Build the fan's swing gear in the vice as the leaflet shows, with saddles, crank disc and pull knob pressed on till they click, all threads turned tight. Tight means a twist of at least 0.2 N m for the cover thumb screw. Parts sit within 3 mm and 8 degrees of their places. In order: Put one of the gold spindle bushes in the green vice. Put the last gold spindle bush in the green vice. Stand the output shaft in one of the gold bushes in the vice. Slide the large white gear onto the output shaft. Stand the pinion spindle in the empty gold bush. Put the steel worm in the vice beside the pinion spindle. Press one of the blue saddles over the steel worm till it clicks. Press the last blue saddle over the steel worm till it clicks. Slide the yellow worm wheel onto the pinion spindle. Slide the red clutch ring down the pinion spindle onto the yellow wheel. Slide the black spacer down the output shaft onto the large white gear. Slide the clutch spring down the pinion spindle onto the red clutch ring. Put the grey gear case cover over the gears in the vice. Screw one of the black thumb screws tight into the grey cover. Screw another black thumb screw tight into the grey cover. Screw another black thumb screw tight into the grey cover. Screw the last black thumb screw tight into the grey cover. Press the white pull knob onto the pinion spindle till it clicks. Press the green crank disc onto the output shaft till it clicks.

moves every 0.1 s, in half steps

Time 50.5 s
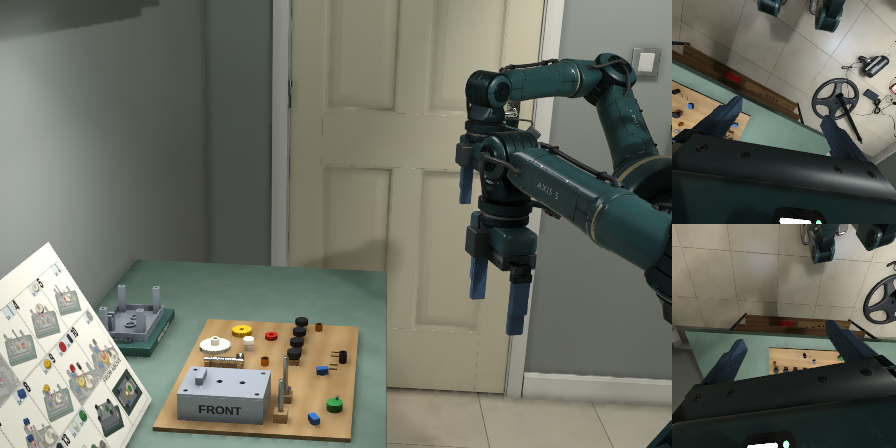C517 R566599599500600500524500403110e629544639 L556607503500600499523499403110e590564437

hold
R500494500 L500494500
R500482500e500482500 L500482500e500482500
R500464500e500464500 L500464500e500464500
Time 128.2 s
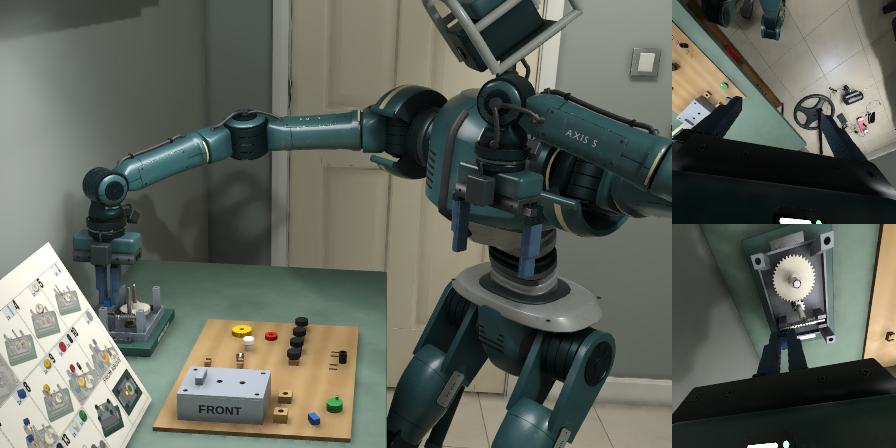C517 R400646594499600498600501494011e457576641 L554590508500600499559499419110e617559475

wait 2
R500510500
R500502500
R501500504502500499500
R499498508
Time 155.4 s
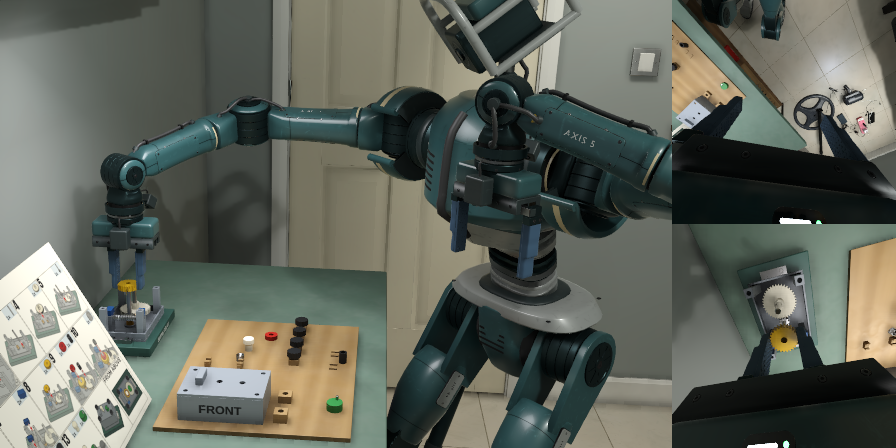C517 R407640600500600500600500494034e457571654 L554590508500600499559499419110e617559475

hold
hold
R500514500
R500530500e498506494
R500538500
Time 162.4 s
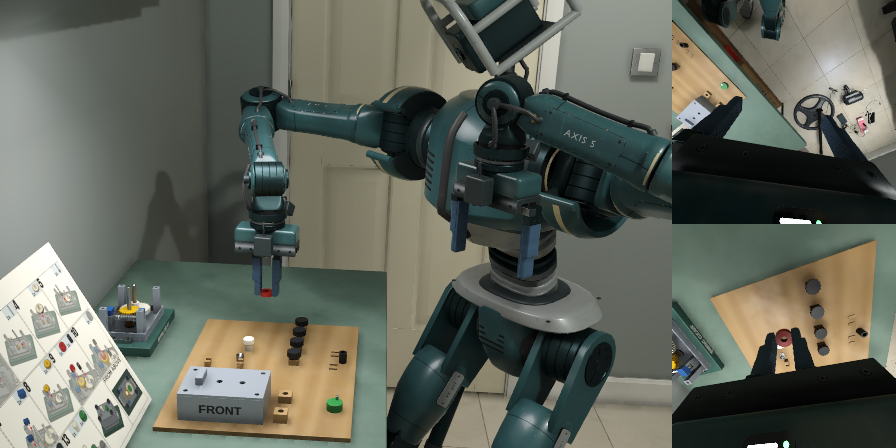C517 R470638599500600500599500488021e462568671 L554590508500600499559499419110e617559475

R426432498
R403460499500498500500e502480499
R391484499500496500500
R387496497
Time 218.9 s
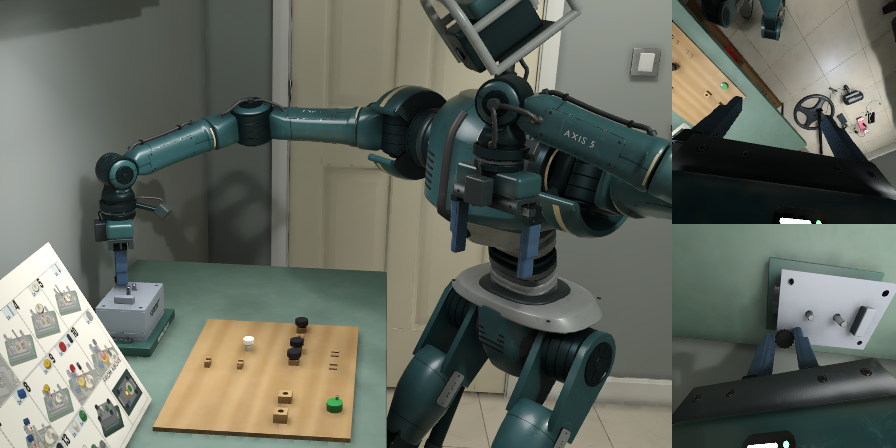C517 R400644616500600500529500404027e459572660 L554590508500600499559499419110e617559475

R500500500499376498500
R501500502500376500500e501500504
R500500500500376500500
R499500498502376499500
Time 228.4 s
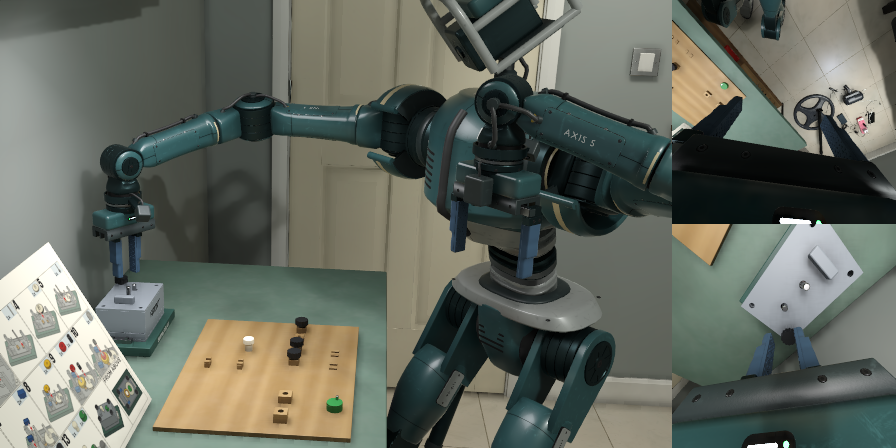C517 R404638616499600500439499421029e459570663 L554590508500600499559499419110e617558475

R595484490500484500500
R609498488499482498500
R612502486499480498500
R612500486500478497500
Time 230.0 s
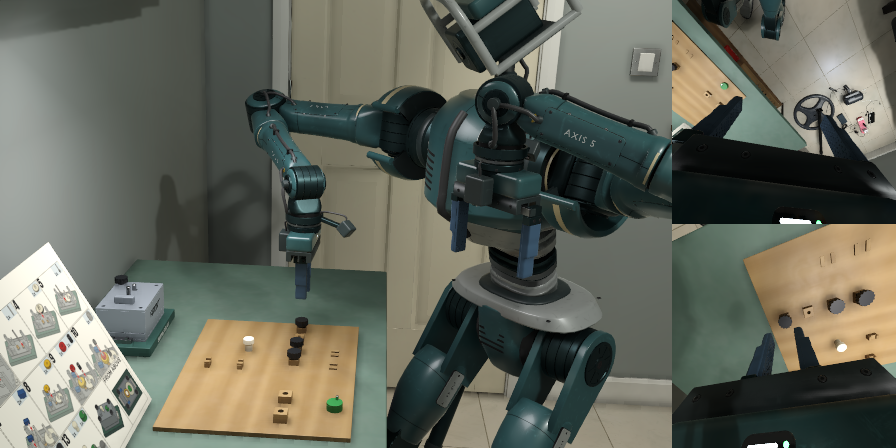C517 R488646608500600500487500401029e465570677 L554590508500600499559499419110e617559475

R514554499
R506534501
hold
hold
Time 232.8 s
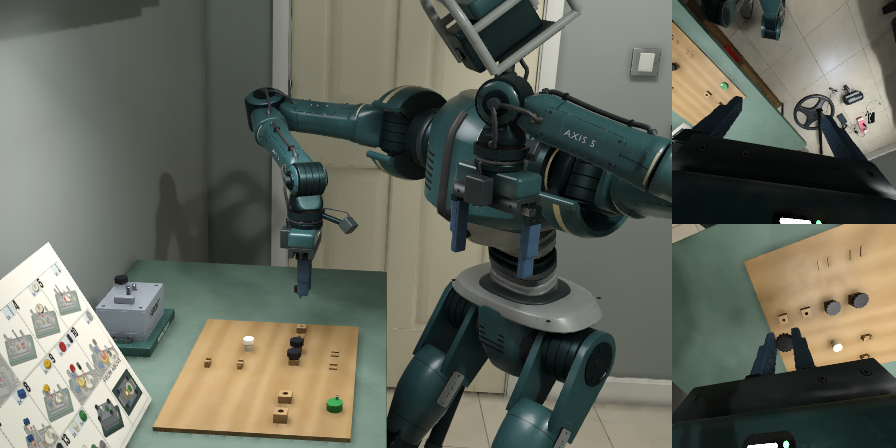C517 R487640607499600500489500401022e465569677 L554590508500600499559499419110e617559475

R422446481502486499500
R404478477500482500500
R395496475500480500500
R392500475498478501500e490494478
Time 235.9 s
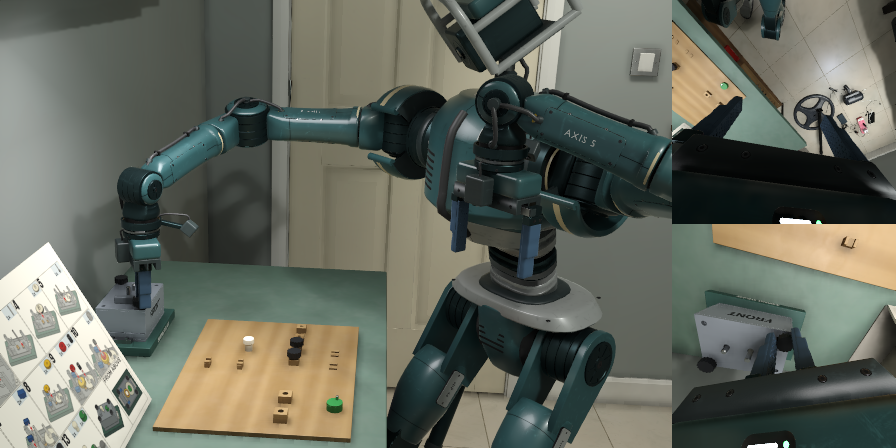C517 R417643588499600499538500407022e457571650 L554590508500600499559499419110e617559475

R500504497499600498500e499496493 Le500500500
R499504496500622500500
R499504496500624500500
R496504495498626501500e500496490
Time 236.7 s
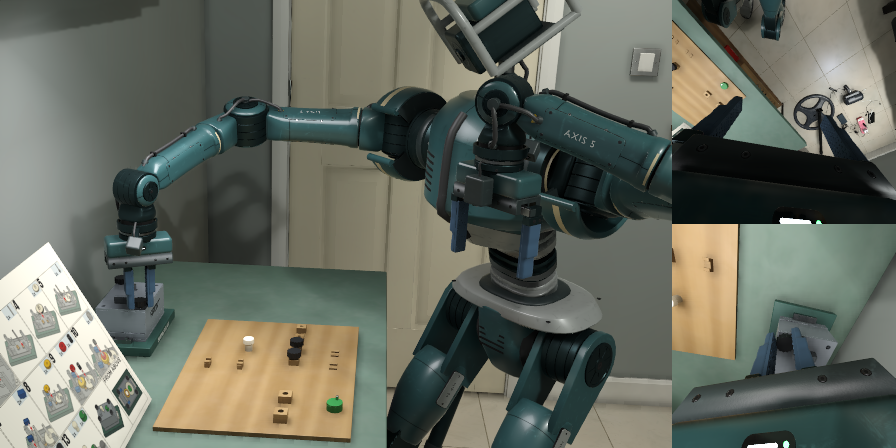C517 R416643586500600500408500461022e457570646 L554590508500600499559499419110e617559475

R495502504500616500500
R498502504500576500500
hold
hold
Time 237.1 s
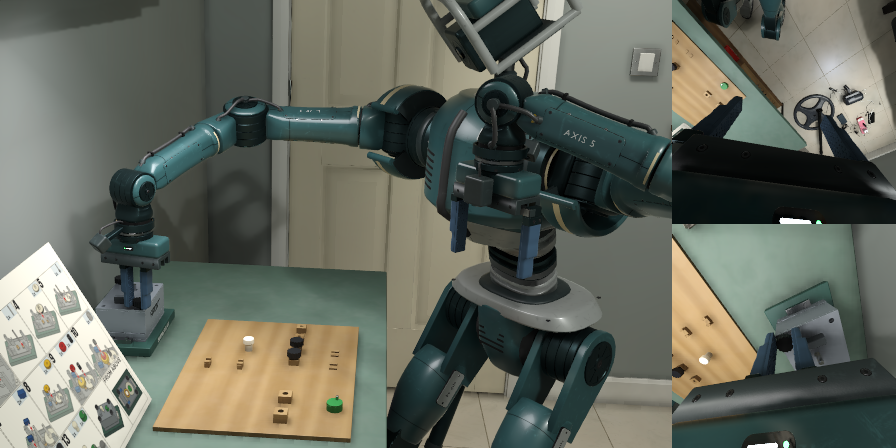C517 R415643586500600500404500526022e457570646 L554590508500600499559499419110e617559475

hold
R505502503502452499510e501496502
R508502504502402499505
R506500501500378500500
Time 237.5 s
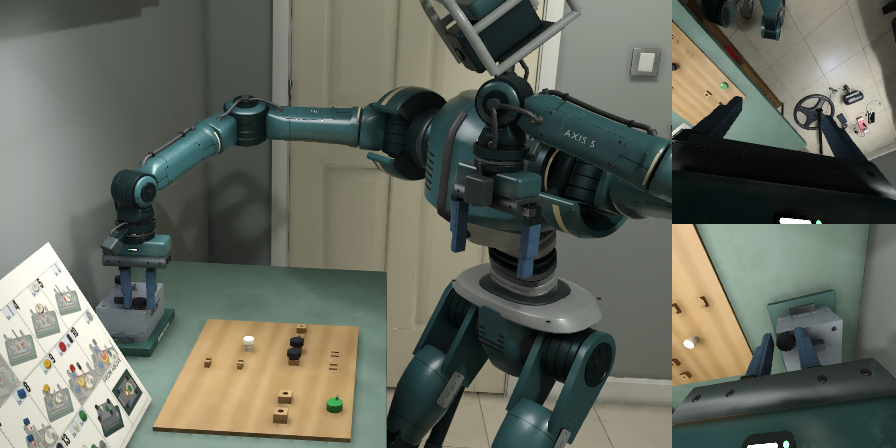C517 R416644587500600500400500493027e457570646 L554590508500600499559499419110e617559475

R504500502500376500500e501500507
R504500502502376499500
R505498503502376499500
R504502505500376497500
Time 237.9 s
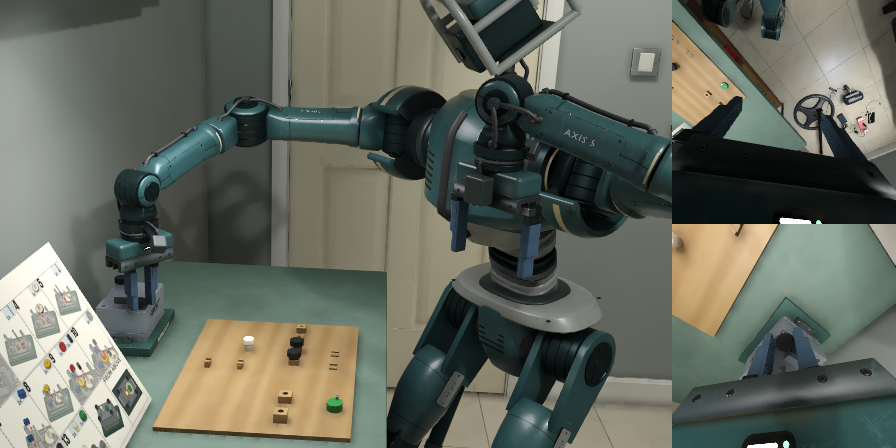C517 R417644587500600500443500418027e457570647 L554590508500600499559499419110e617559475

R502500506500376497500e502500506
R501500507502378499500
R499498506500384500500
R500500503500426500500
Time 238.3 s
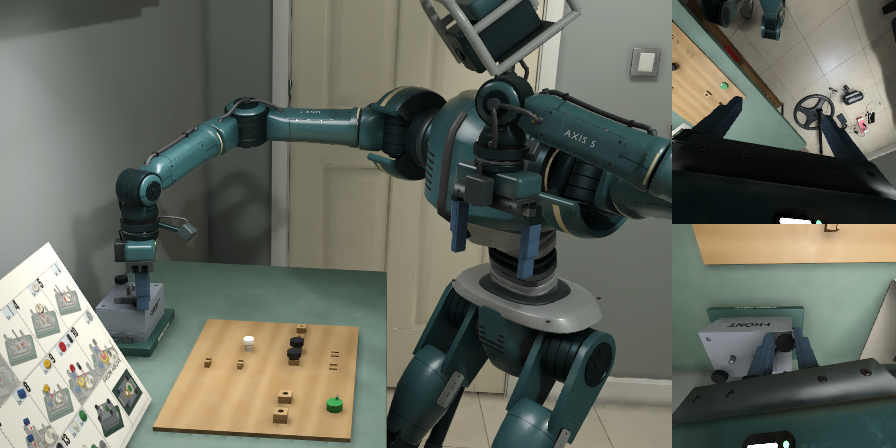C517 R417644588500600500526500403027e457571649 L554590508500600499559499419110e617559475

R500502500500470500500
hold
R500500500
R500500500500510500491
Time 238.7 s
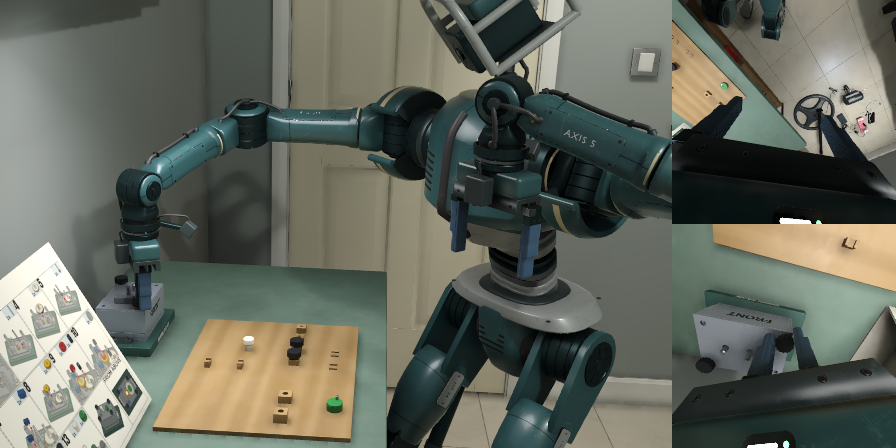C517 R417644588500600500538500408027e457571649 L554590508500600499559499419110e617559475

R499500498500550500500e501494494
R501500494500596500500
R498500494498620501500
R498500494498624501500e499494493 Le500502500
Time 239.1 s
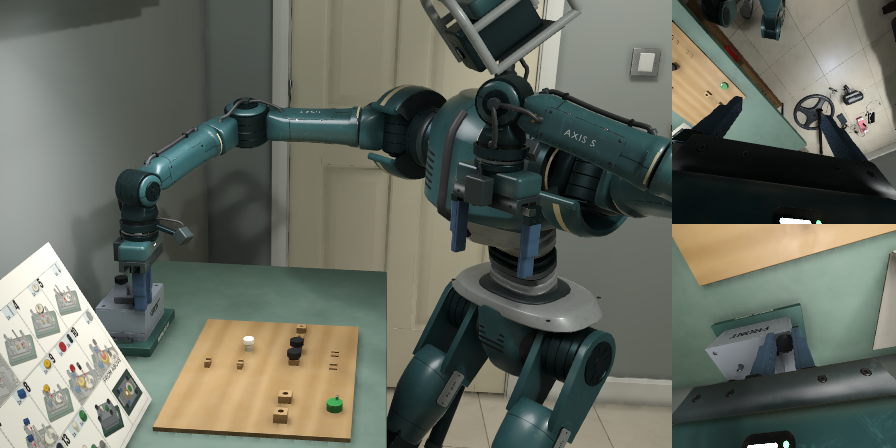C517 R417644588500600500494500400022e457571648 L554590508500600499559499419110e617559475

R496500495498624501494
R495500497500624503500
R493500498500624503500e499498493
R494498499500624503500
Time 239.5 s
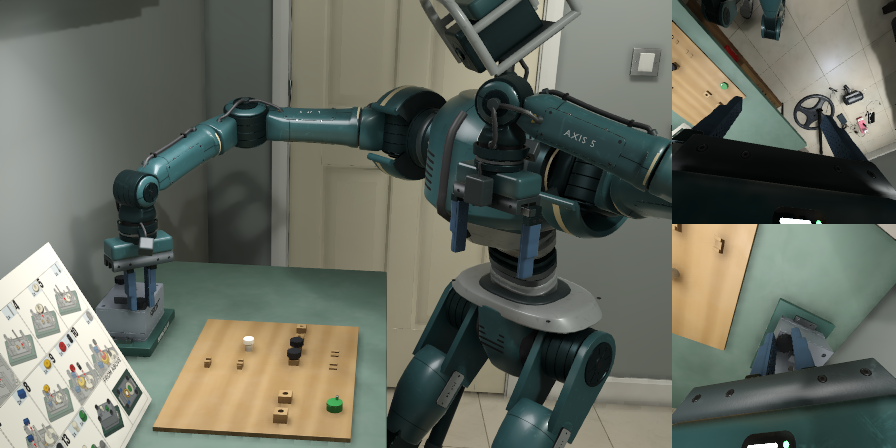C517 R416644586500600500413500452022e457570646 L554590508500600499559499419110e617559475

R493498501498624501500e500494497
R494498502498616501500
R497498503501574502500
R500498503501530502500
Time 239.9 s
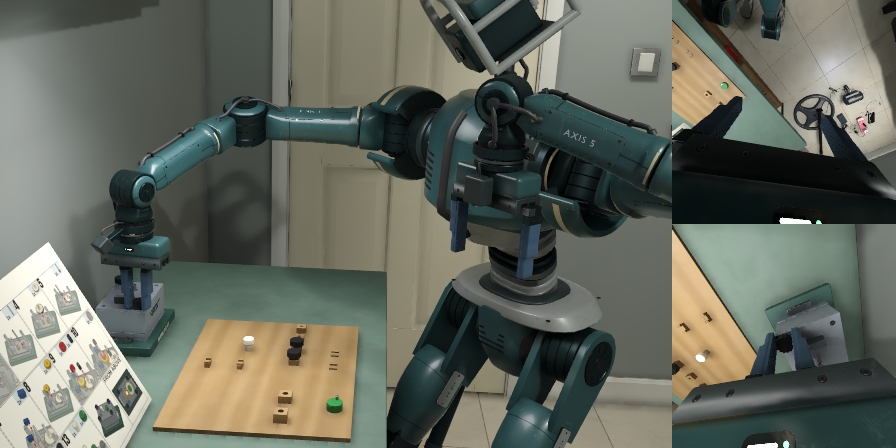C517 R415644586500600500403500525022e457570645 L554590508500600499559499419110e617559475

hold
hold
R504498502500450500510
R507498502502400499505e502498506
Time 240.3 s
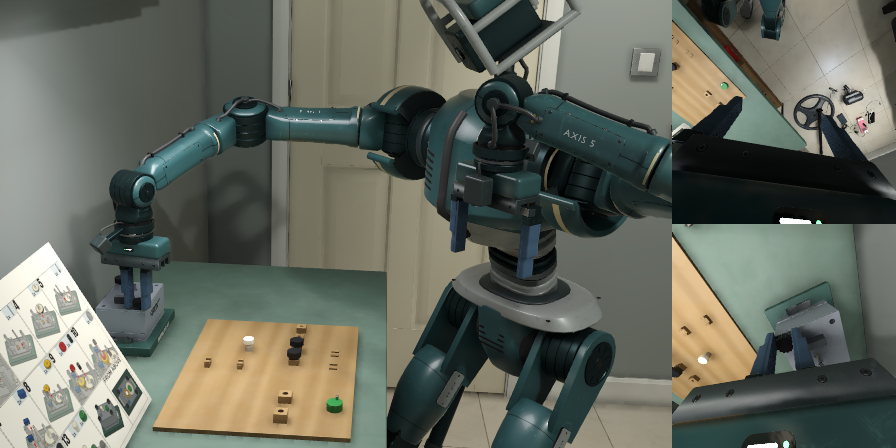C517 R415644586500600500401500516023e457570646 L554590508500600499559499419110e617559475

R508498504502376499500
R506500501500374500500
R505502503500376500500e499500506
R505500503502376499500
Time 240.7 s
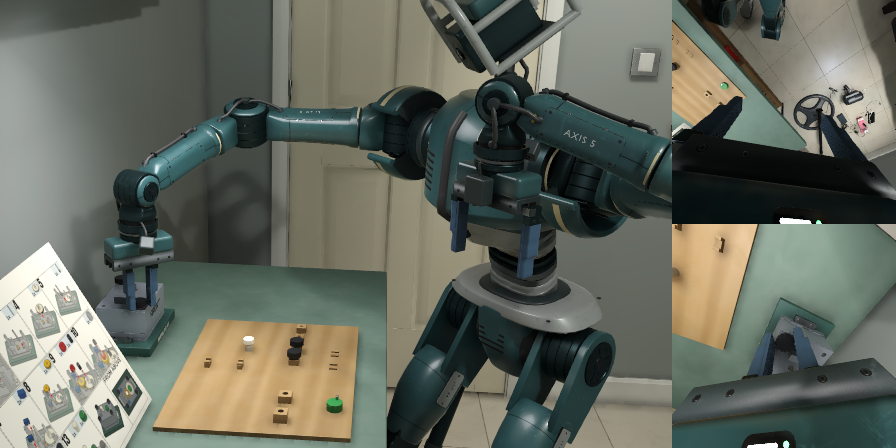C517 R416644587500600500426500433027e457570647 L554590508500600499559499419110e617559475

R504500505502376499500
R502502506502376499500
R501500507502376499500e500502510
R499500506502384499500
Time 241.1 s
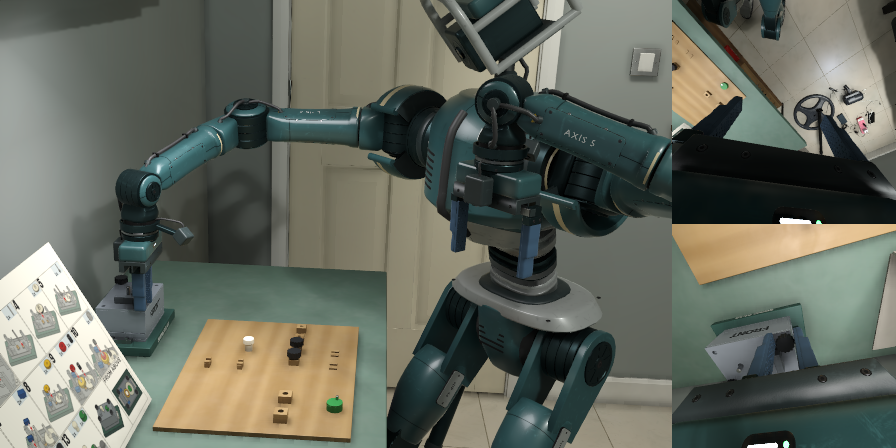C517 R417644588500600500505500400027e457571649 L554590508500600499559499419110e617558475

R500500503500426500500
R501502502499472498500
R500500500
R500500500500500500500
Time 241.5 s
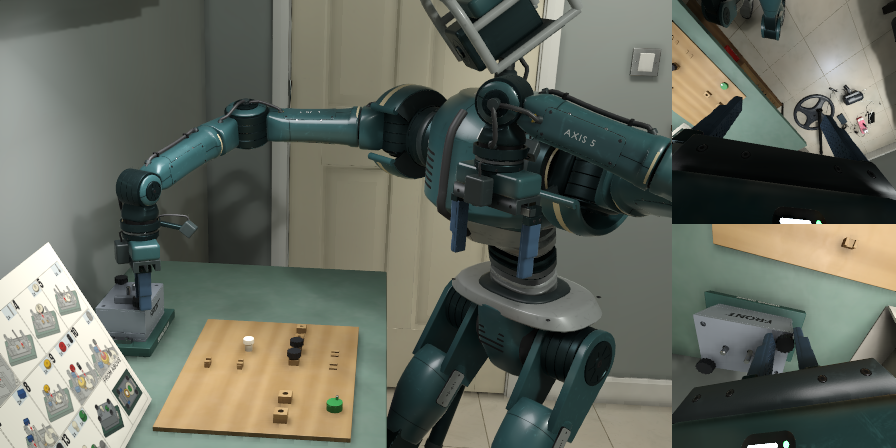C517 R417644588500600500538500407027e457572649 L554590508500600499559499419110e617558475

R499500498500508500491
R500500497500550500500e499492496 Le498500501
R501500494500596500500
R501500494501618502500
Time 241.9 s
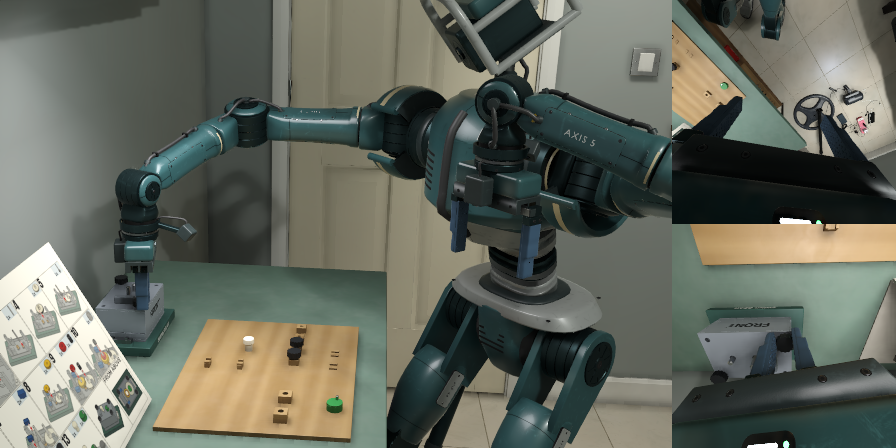C517 R417644588500600500504500400022e457571648 L554590508500600499559499420110e617558475

R498500494500622503500e501496494
R498500494498624501494
R496498495498624501500
R495498497498624501500e500492490
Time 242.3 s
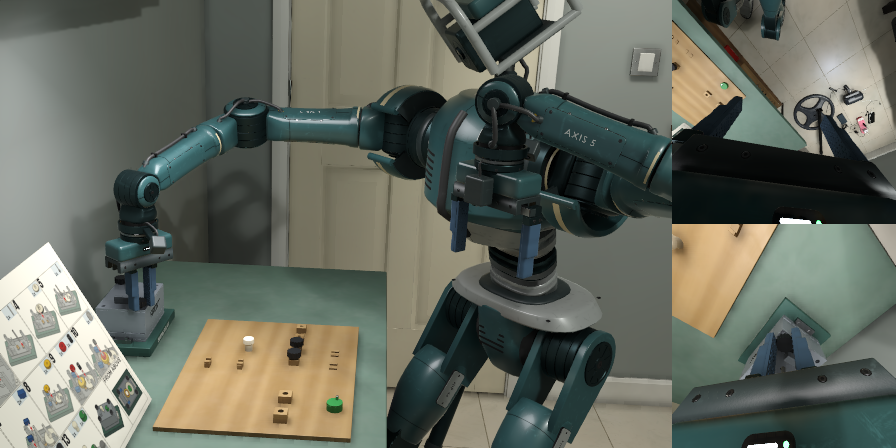C517 R416644587500600500426500433022e457571647 L554590508500600499559499419110e617558475

R495498497498624501500
R494498499500624503500
R494498499500616503500
R496498501500576503500
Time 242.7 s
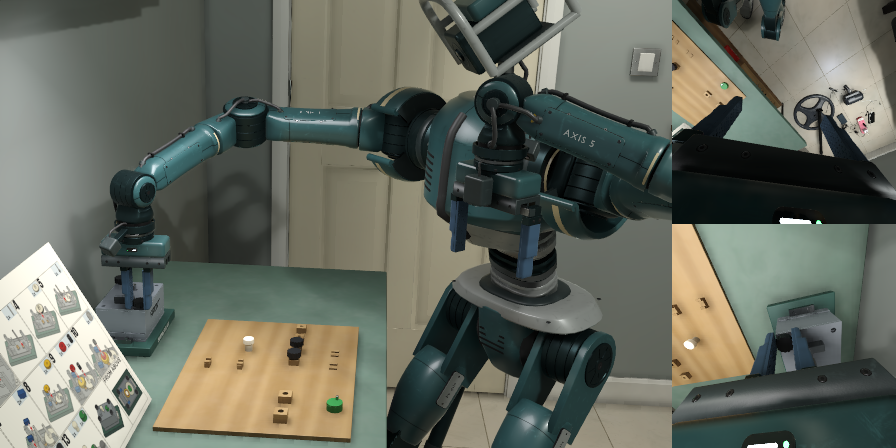C517 R415644586500600500400500504022e457570645 L554590508500600499559499419110e617559475

hold
hold
hold
R503498500500450500510e500492500
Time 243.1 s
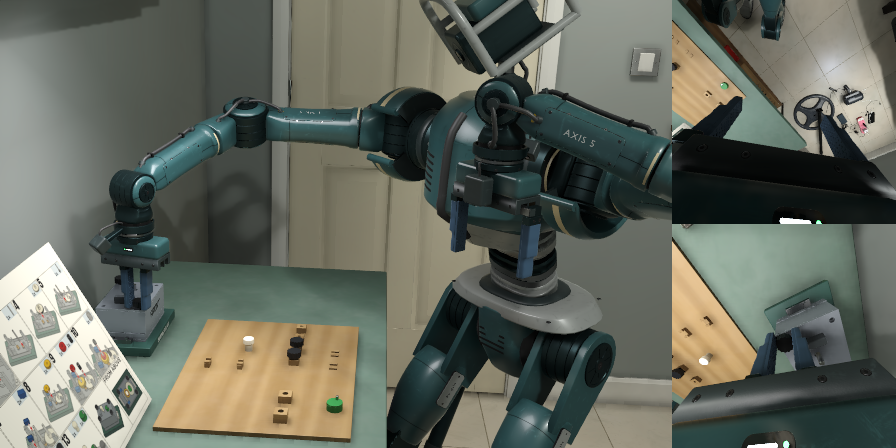C517 R415644586500600500404500527022e457570645 L554590508500600499559499419110e617559475

R506498501500400500505
R507500499500378500500
R507504502502378499500
R505500503502376499500e502502509
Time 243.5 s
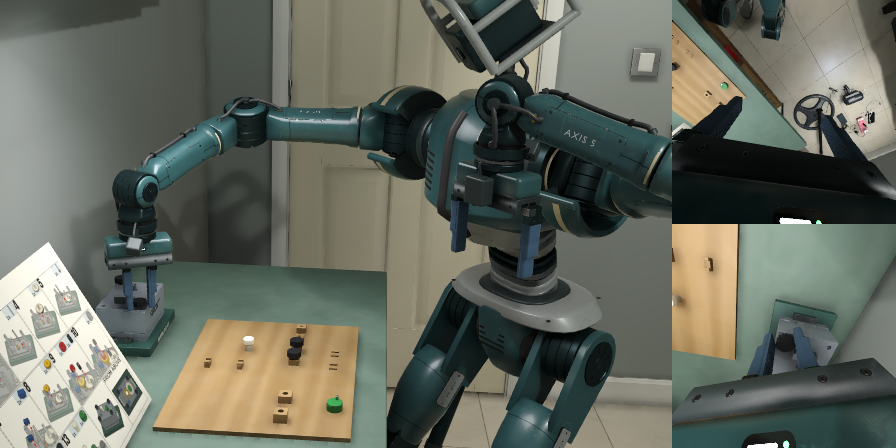C517 R416644586500600500413500451027e457570646 L554590508500600499559499419110e617558475

R504498505500376500500
R504500505500376500500
R502502506502376499500e502502506
R501502507502376499500
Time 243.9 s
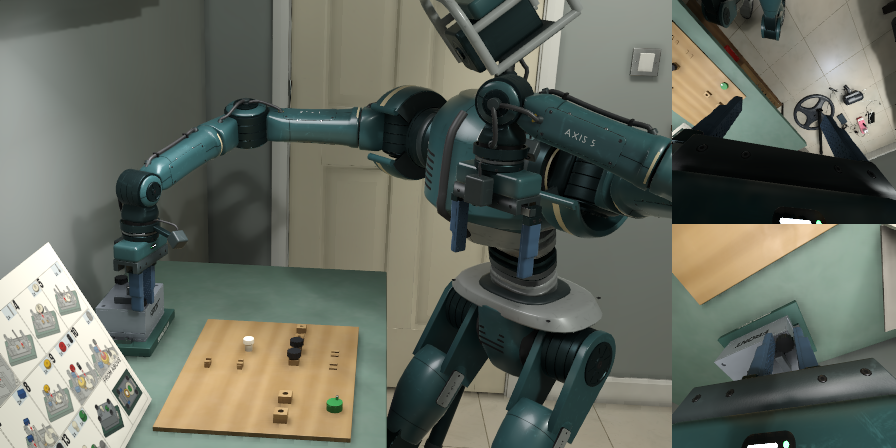C517 R417644587500600500483500401027e457571648 L554590508500600499559499419110e617558475

R499498506502384499500
R501500504502426499500
hold
R500500500500496500500
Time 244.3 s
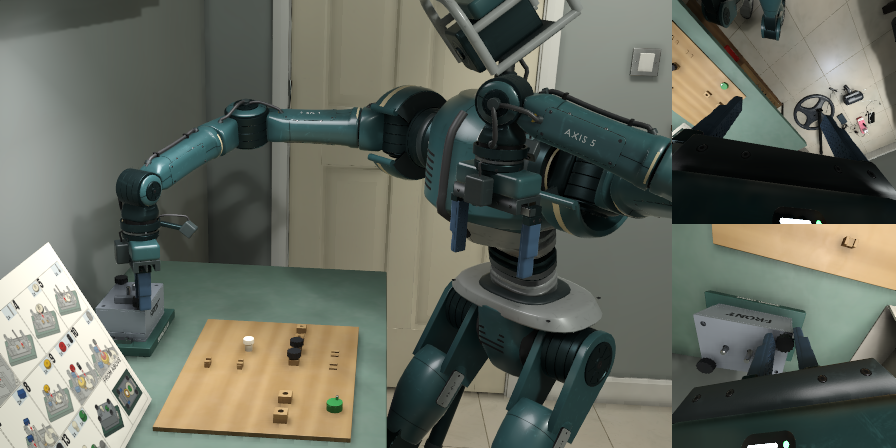C517 R417644588500600500537500407027e457572649 L554590508500600499559499419110e617558475

hold
R500500500500508500491
R500500497500550500500e499492496
R501500494500594500500 Le497502500
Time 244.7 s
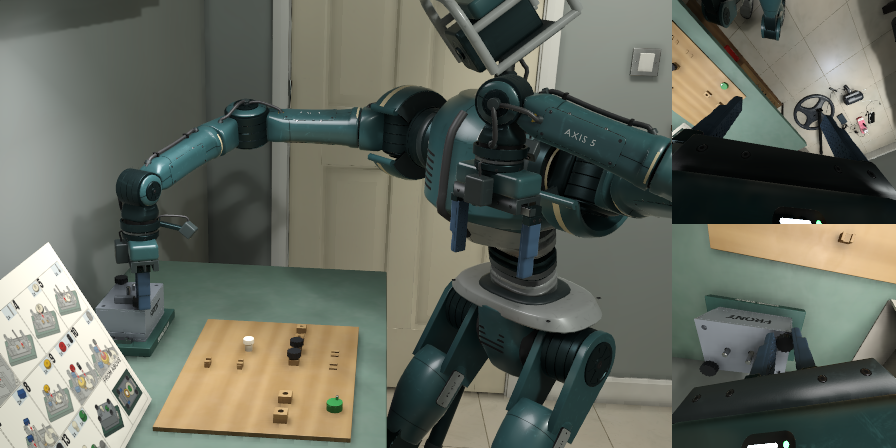C517 R417644588500600500525500403023e457571649 L554590508500600499559499419110e617558475

R499500493498618501500
R498500494498624501500e499496493 Le500504500
R496500495498624501494
R496500495498624501500
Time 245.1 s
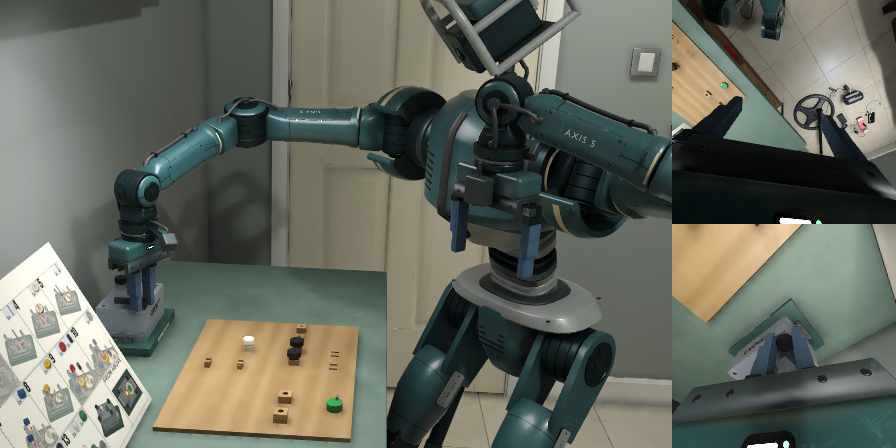C517 R416644587500600500442500418022e457570647 L554590508500600499559499419110e617559475

R495500497500624503500e501494494
R493500498500624503500
R494500499500624503500
R493500501500616503500e500494497 Le498500501
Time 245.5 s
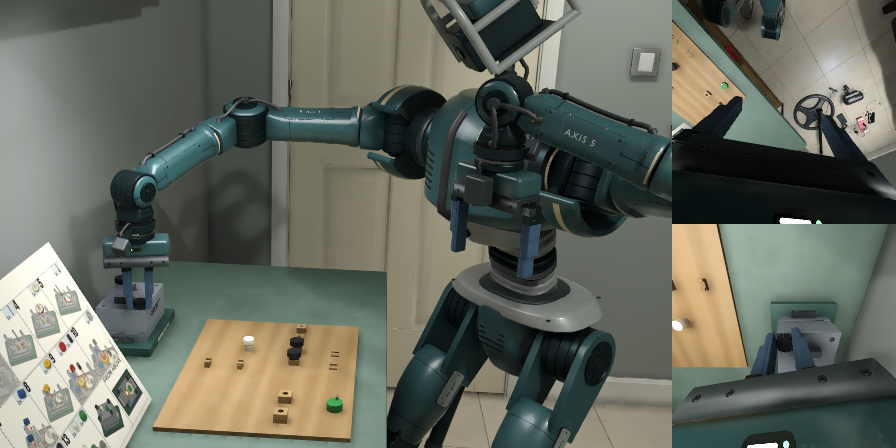C517 R415644586501600500400501494022e457570645 L554590508500600499559499419110e617558475

R496500501500574503500
R498498501500530503500
hold
hold
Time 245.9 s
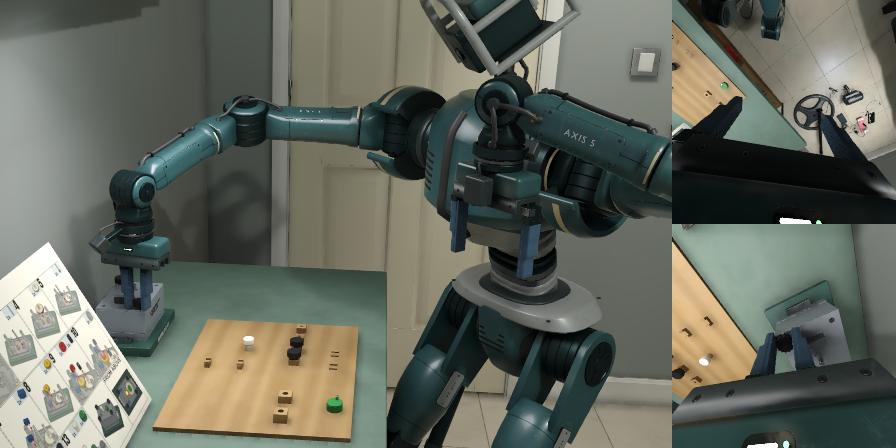C517 R415644586500600500404500527022e457569645 L554590508500600499559499419110e617558475

R503500500500450500510
R506500501502400499505
R507500502502378499500e501500504
R507500502500376500500
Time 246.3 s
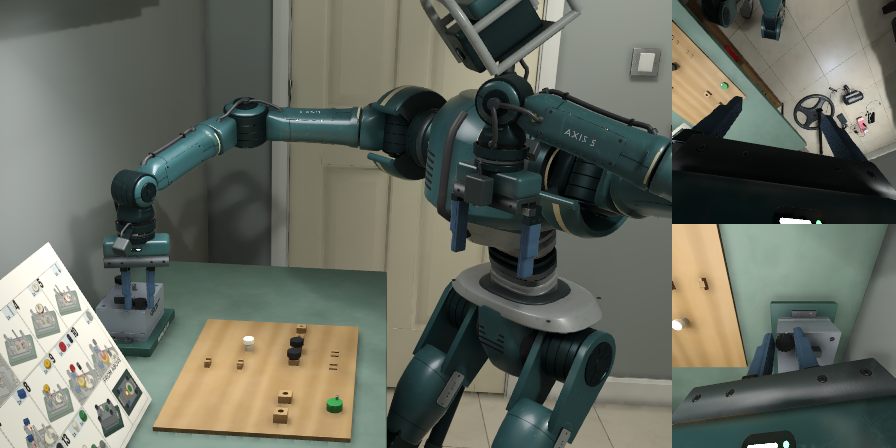C517 R416644586500600500404500472027e457570646 L554590508500600499559499419110e617558475

R505498503500376500500
R505500503502376499500e502502509
R504500505502376499500
R502500506502376499500
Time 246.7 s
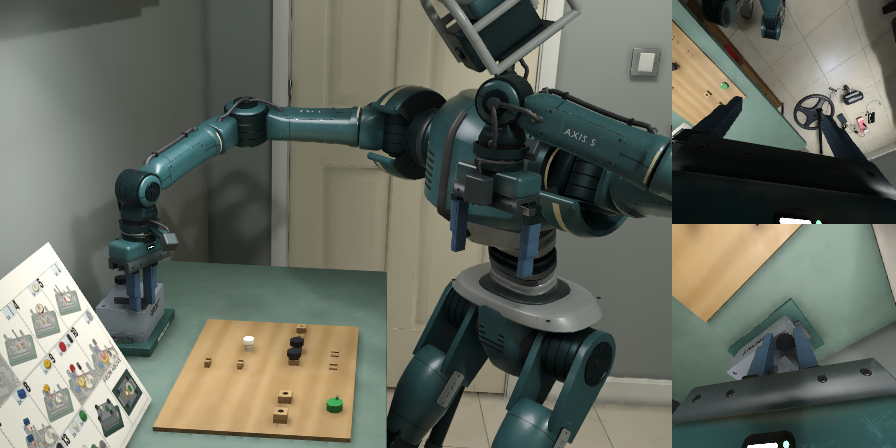C517 R417644587500600500462500408027e457570648 L554590508500600499559499419110e617558475

R501500507500376497500e499504508
R499500506500384497500
R500500503500426500500
hold
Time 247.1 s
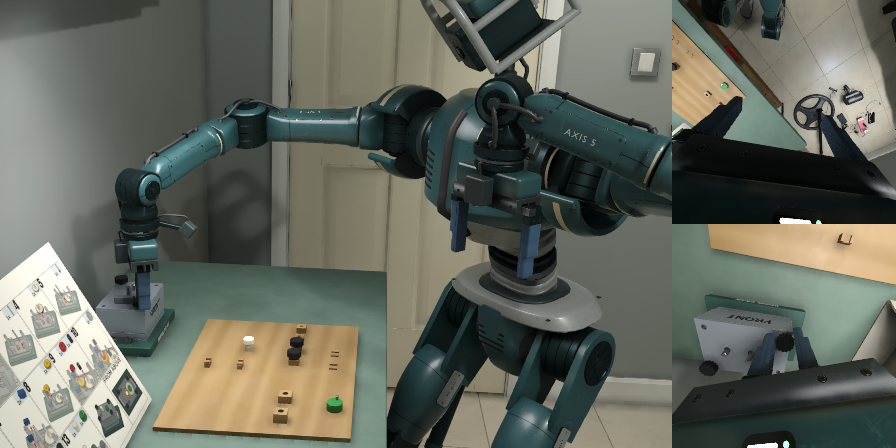C517 R417644588500600500533500406027e457571649 L554590508500600499559499419110e617558475

R500500500500496500500
hold
hold
R500500497500550500491e499494496
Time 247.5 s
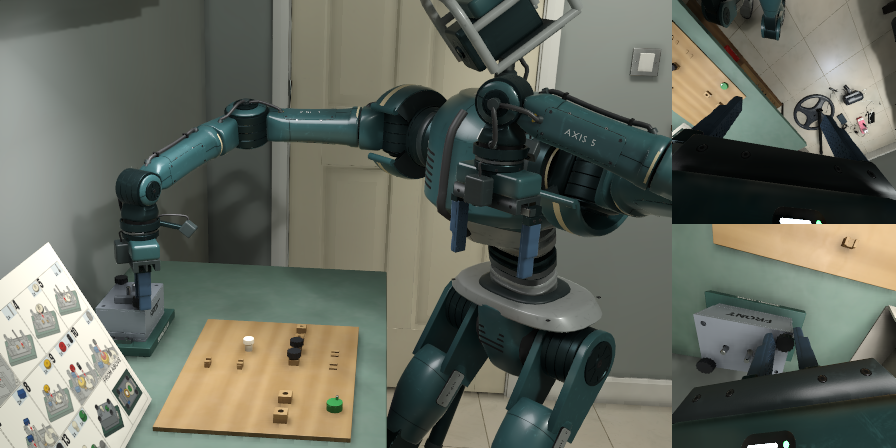C517 R417644588500600500538500407027e457572649 L554590508500600499559499419110e617558475

R501500494500598500500 Le497504500
R499500493500622503500
R498500494500624503500e499494493 Le497506500
R495500494498624501494
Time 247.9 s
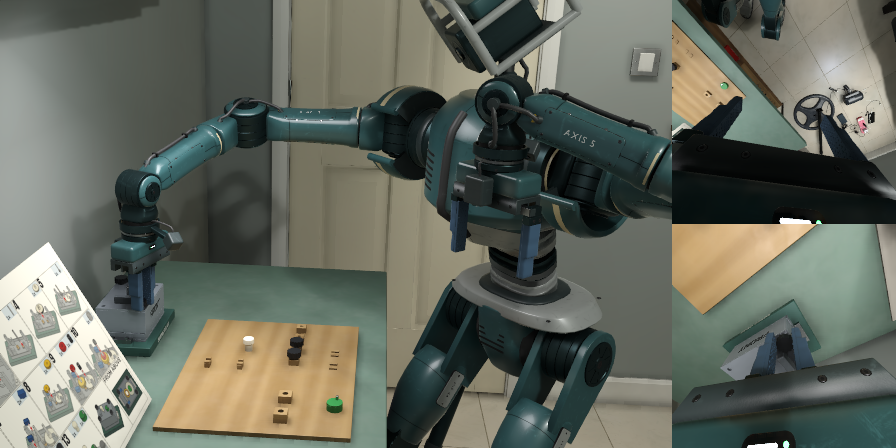C517 R417644587500600500451500413022e457571648 L554590508500600499559499419110e617559475

R495500497498624501500
R495500497498624501500e499496493
R493498498500624503500
R493498501500624503500
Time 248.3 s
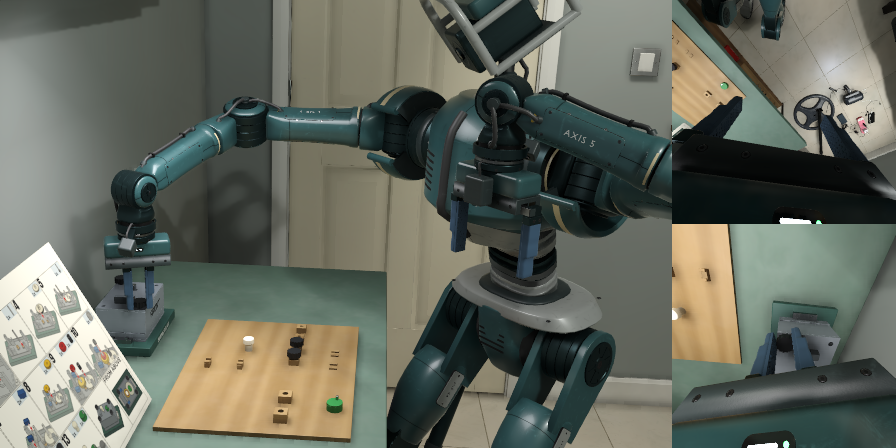C517 R415644586501600500401501483022e457570646 L554590508500600499559499419110e617559475

R493498501500616503500e502494499
R497498503500574503500
R498498501501530502500
hold
